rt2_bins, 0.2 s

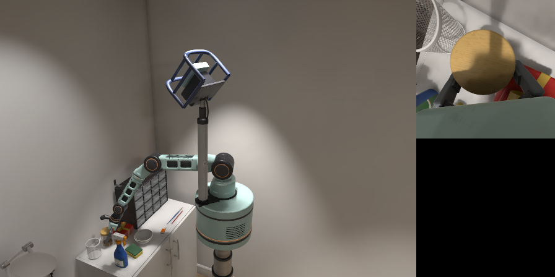R 298 679 862, 5 43 -90, 99 -12 0, 73. Camera -1302 590 2107, 87 -33 -36, -35 -94 0

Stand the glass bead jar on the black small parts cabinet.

0 128 128 128 128 128 128 54
